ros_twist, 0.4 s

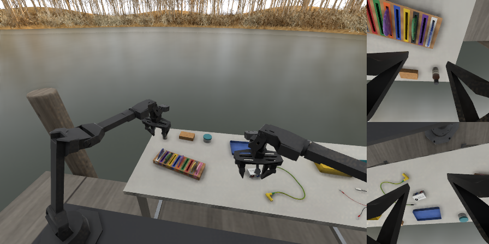R 292 -183 1040, 3 -5 -100, -7 100 -5, 66. L 508 243 1010, 17 -6 -98, 29 96 -1, 66. Camera -119 14 1526, 83 13 -55, 16 -99 0

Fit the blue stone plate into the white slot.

finished: true
